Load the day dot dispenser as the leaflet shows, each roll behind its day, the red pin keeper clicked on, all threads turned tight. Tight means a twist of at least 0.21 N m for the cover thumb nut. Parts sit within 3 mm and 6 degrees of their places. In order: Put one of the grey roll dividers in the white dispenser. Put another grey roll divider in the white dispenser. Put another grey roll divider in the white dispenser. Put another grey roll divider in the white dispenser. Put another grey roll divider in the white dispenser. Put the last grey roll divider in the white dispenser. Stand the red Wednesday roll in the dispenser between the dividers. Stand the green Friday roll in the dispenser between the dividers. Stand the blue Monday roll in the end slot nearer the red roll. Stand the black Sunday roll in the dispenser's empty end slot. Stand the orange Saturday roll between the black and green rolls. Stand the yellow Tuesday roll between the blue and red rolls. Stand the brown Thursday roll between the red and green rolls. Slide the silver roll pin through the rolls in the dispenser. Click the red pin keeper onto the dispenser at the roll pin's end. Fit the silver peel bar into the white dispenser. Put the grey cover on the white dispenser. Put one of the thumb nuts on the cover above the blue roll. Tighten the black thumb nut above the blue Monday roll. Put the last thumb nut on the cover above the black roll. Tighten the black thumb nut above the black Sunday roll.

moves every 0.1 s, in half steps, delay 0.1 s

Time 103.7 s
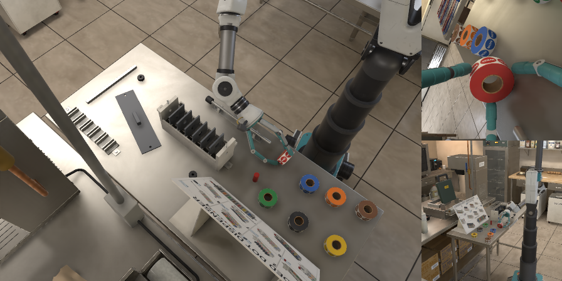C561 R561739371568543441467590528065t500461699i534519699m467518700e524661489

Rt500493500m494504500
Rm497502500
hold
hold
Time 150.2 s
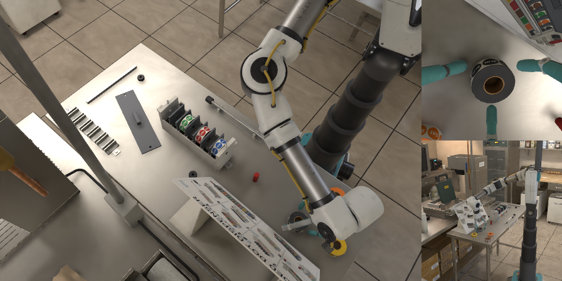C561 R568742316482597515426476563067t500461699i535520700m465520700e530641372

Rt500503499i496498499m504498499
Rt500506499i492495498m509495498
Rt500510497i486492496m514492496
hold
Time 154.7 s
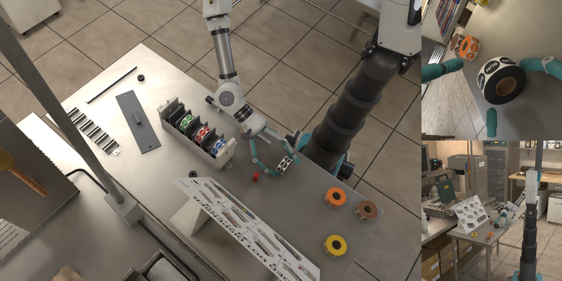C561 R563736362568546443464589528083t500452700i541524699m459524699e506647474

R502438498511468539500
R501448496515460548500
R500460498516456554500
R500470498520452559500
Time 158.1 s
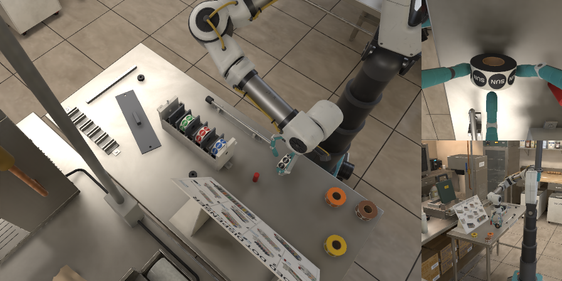C561 R559738366487599511407491465049t500464699i530522700m483510697e502641411

Rt500506499i495489498m493504501
Rt500509499i492487498m499501501
R500500500t500512498i488485496m504498499
Ri487485496m506497499
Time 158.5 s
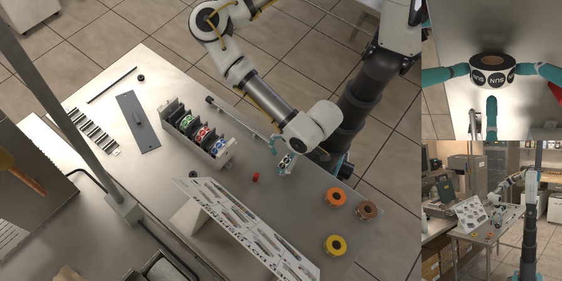C561 R559738366487599511407491465054t500463699i532520700m478513698e502641411

hold
R502498502
hold
Ri488485497m499500500
R502480502t500511498i489486497
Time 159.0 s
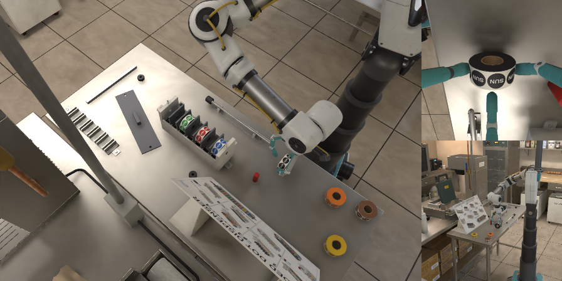C561 R558738366487599511407491466050t500463699i531520699m482510697e502641411

R500448502i490486497
R487412507
R463388519i489485497
R431392532t500512498i488484497m501500500
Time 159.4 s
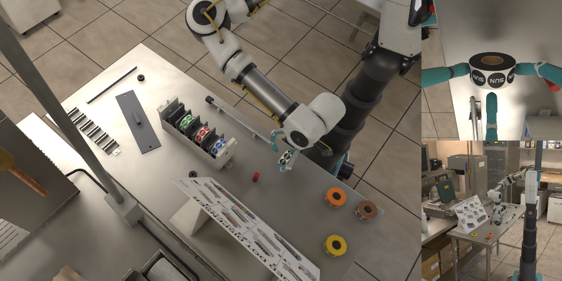C561 R556726367487599510407491465051t500463699i532520699m482511697e498635414

R400414545
R377442554i488484496
R366460559
R362468560t500511498i489485496m499500500
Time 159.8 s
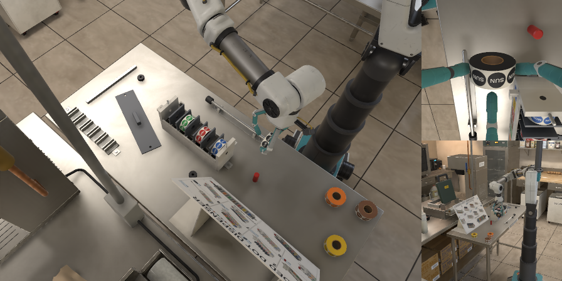C561 R536714376487599510407491465050t500463699i532520700m482510697e491623436

R362470560i490485497
R363470558t500510498m498501500
R363470558500502502500t500511498m499500500
R364470559t500512498i489484496m501500500
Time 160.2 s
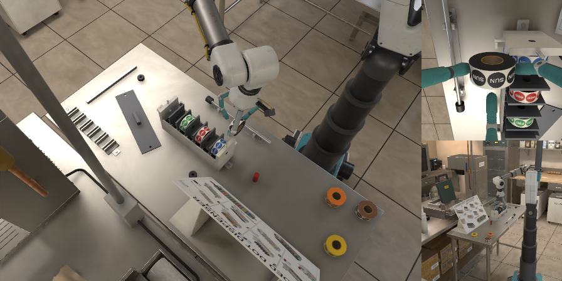C561 R511709387487599511406491466052t500463699i532520700m481511697e491614459

R362472560i488484496m502499500
R362470560
R361470558
R369472556
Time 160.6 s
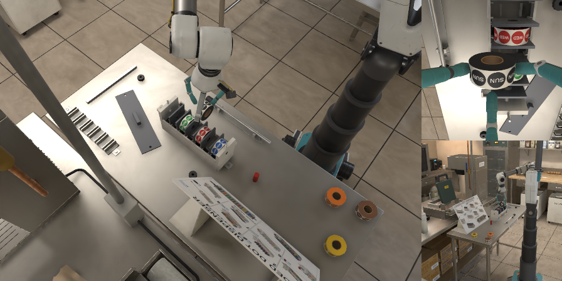C561 R486704398487599511406491466050t500463699i532520700m483510697e495608475

R380474552
R407484542t500511498i489485496m499501500
R439498528
R471508515
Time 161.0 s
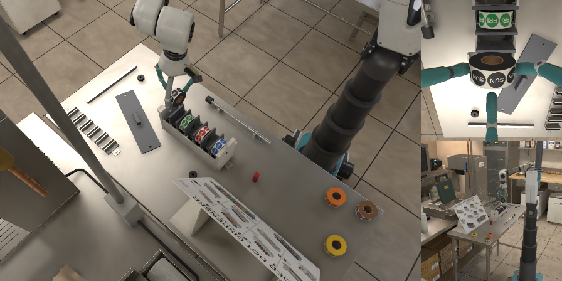C561 R468702406487599511406491466051t500463699i532520699m482511697e497605481

hold
hold
Rt500512498i488484497m501499500
hold
hold
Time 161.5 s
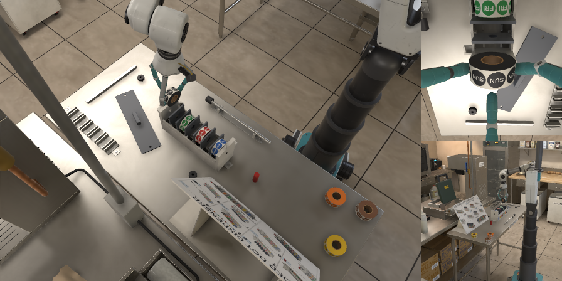C561 R467703406486598511406491466050t500463699i532520700m483510697e497605481

hold
hold
R504496499t500511498i489485496m499501500
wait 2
R502498500498500498500
R500500498
R500514500t500512498i488484496m501499500
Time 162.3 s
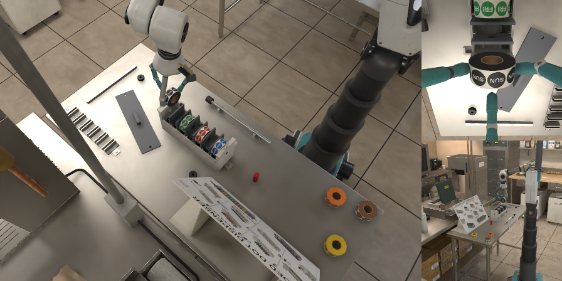C561 R467703406487599510406491466051t500463699i532520699m482511697e497605481

R502528500500498498500
R504534501
R504532501
R502528502
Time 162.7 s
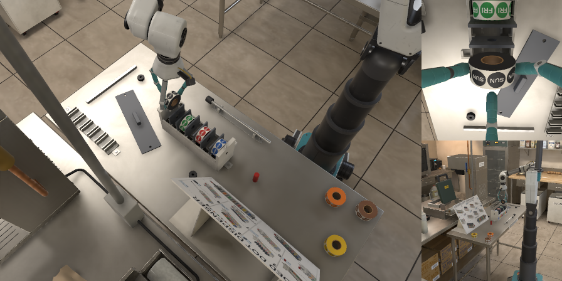C561 R466709406488599510406492465050t500463699i532519699m483510697e497606480

R502526502
R502532502
R504540499t500511498i489485496m499500500
R504550499
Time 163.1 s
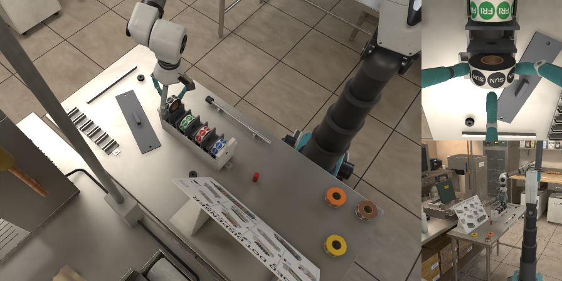C561 R466715406488599510406492466050t500463699i532520699m483510697e496608478

R504554501
R502548502
R504538501
R504522499
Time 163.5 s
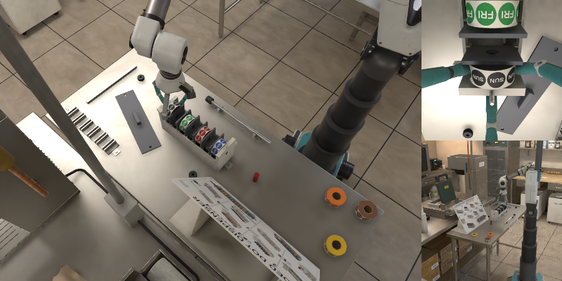C561 R466724406488599510406492466051t500463699i532520699m482510697e495610475

hold
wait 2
R502496502t500509499i491489498m501500500
R500496502t500503500i497496500m501500500
R501496504t500499500i501500500m499500500
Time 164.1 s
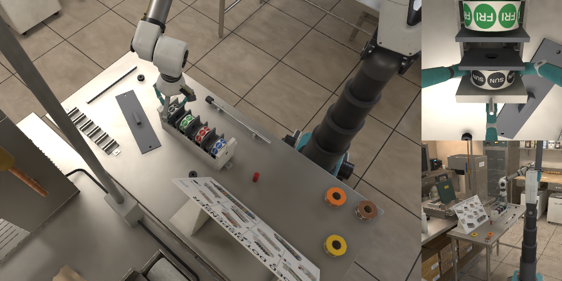C561 R466726406488599510406492466051t500463699i532520699m482510697e495611475

R501496504t500499500i501500500m498501500
R501496504t500498499i501501499m497501500
R500496502t500498500i502501500m497502500
R500496502t500494500i505502500m493504501
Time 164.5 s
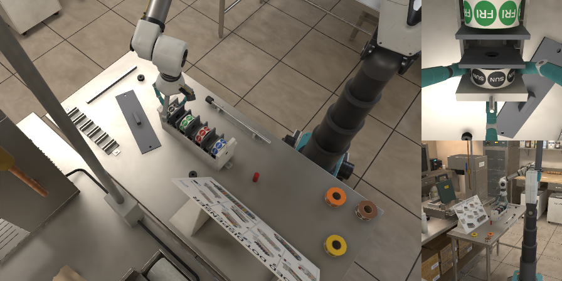C561 R466725406488599510406492466056t500460699i534521699m480511697e495610475

R500496502t500490500i509504500m482511502
R501496504t500486500i513506500m477513502
Rt500491500i509504500m482511501
R500498502t500497500i503502500
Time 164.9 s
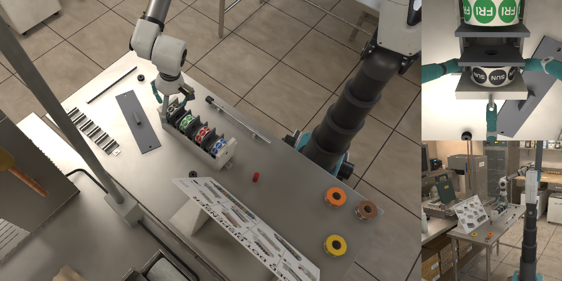C561 R465725407488599510406492466089t500447699i546526700m460523699e495610475

Ri499500500
hold
hold
R504462501t500503500i498499500m503498501
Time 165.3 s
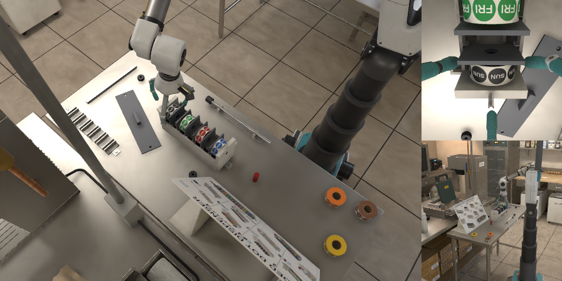C561 R465725407488599510406492466094t500446699i546527700m455526699e495610475

R510428500t500505501i496497500m505497501
R528394489498502502500t500505500i496497500
R552388478498504502500t500505500i496497500m504498500
R587410460497506503500t500502500i498499500
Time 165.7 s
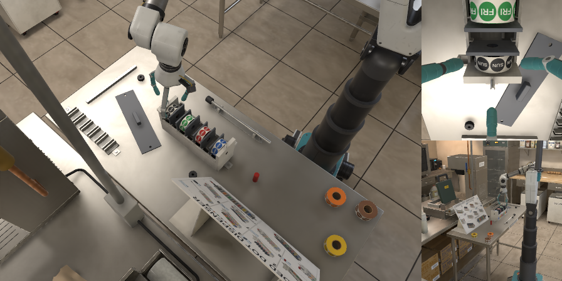C561 R469711405487599509406491467083t500452699i542524700m459524700e497607480

R615444445497508503500t500506499i492496499m508495499
R633474435497510503500t500501500i498499500m502499500
R640490431497510503500m498501500e478516437
R642496431497510503500m496502500e477518423
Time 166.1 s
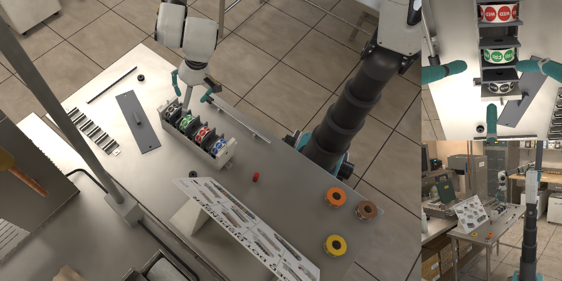C561 R490704394485599507405488472075t500455699i538522699m463522700e494608474

R642496431495510503500
R643498433495510503500
R643498433495510503500
R642498431495510503500
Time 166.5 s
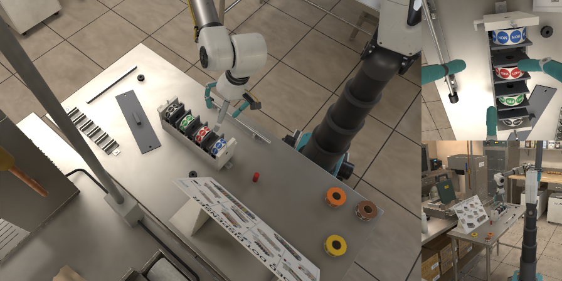C561 R514704381483598505404485478078t500455699i539522700m461523699e490613456

R642498431495510503500e499536361
R642498431495510503500
R643498433495510503500
R643498433497510503500
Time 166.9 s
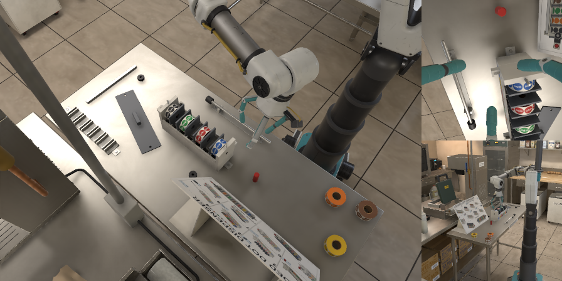C561 R538704368481598504403482484078t500455699i539522700m461523699e491620428

R643498433495510503500
R642498431495510503500
R643498433495510503500
R643498433495510503500e589512351
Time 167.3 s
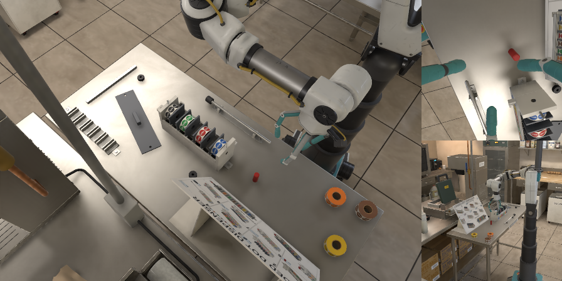C561 R562704356479598502403479491078t500455699i539522700m461523699e502628399

R643500433495510503500e598492355
R641504433495510503500e606472361
R637514434495510503500e612486380
R619540444495508503500e605514411
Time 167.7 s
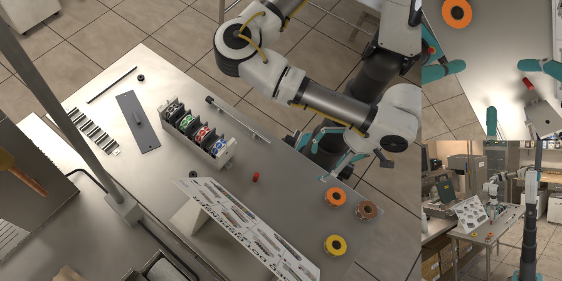C561 R586705343477597501403477498078t500455699i539522700m461523699e521626373

R598570453495506503500
R563598471496504501500
R535612484
R513606495
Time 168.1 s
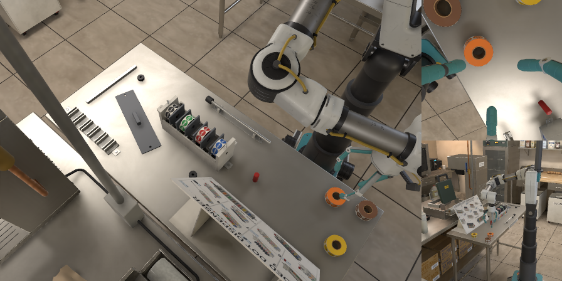C561 R599720336475597501403475501078t500455699i539522700m461523699e535634365

R504588501
R502552502
R502524502
hold
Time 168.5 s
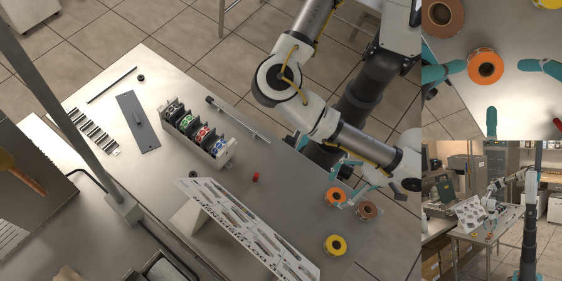C561 R599732336475597500403475501078t500455699i539522700m461523699e536640366

hold
hold
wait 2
R504518499
R504540499
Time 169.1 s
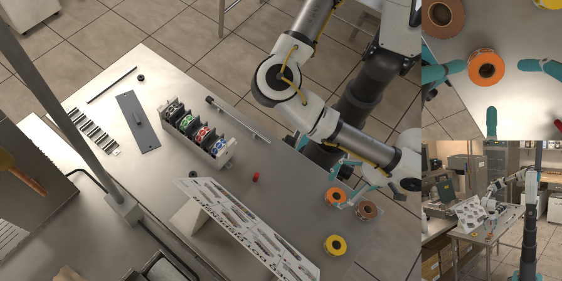C561 R599732336476597500403476501078t500455699i539522700m461523699e536640367

R504554499
R502550500
R502534502
R502516502
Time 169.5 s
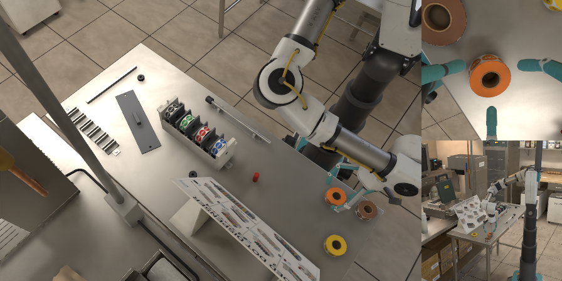C561 R600741336476597500403476501078t500455699i539522700m461523699e538645367

hold
hold
Rt500502500i498499500m502499500
Rt500508500i493496500m507496500
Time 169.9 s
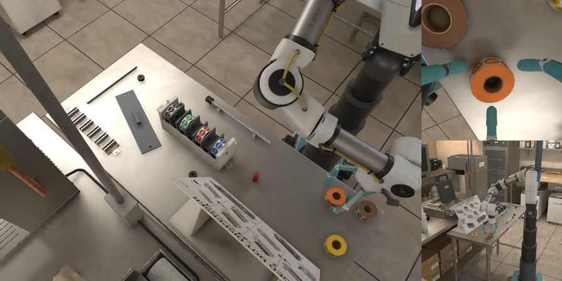C561 R600742336476597500403476501076t500456699i539522700m461522699e538645368

Rt500512500i490494500m510494500
Rt500512500i490494500m510494500
Rt500502500i496498500m503498500
Rt500505499i492495498m508495498
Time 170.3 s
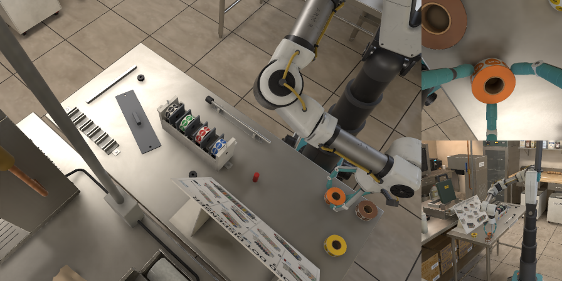C561 R600742336476597500403476501056t500467699i530517700m469518700e539645368

Rt500510498i486492497m514492497
Rt500511498i486492497m514492497
hold
Ri487493497m513493497
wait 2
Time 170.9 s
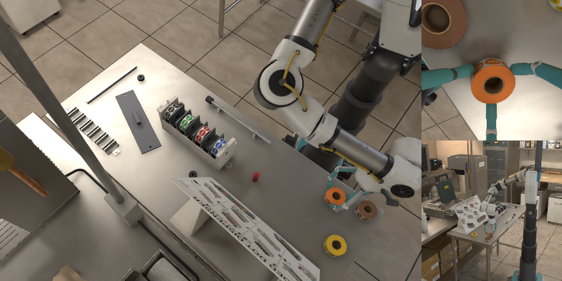C561 R600742336476597500403476501054t500468699i529517699m471517699e539645368

hold
hold
R502500502
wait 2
R500484502499500494500
R498472502500500484500
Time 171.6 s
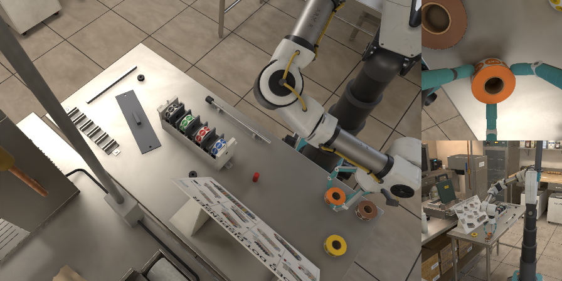C561 R600742336476597500403476501054t500468699i529517699m471517699e538645368

R492472502499500461500
R486482503501500440500
R480490504501500422500
R480494504501498414500
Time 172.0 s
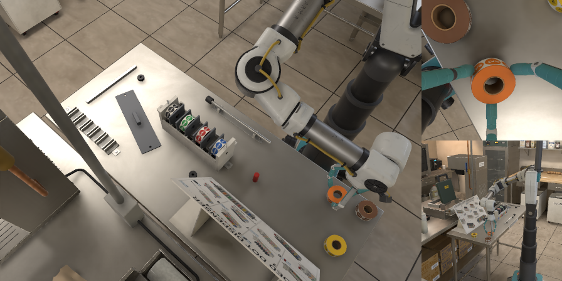C561 R600739336507600500400507501054t500468699i529517699m471517699e521645382

R482496502500500410500
R483500498500500408500
R483502496500502408500
R483506496498502408500
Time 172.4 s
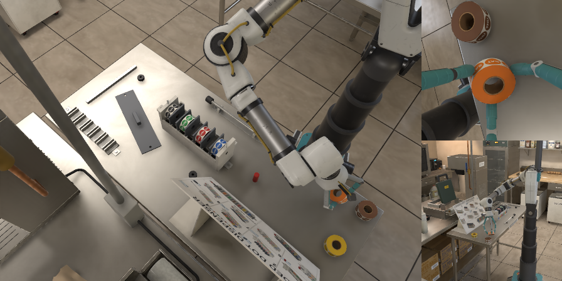C561 R600737337557582501418557501054t500468699i529517699m471517699e510654407

R487508497497502415500
R491510498497502425500
R496516499498502447500
R500522500498502472500
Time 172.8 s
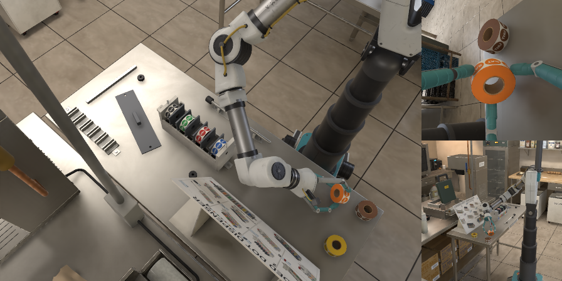C561 R599737336587548500452587500054t500468699i529517699m471517699e517668417

R502518502499502488500
hold
hold
hold
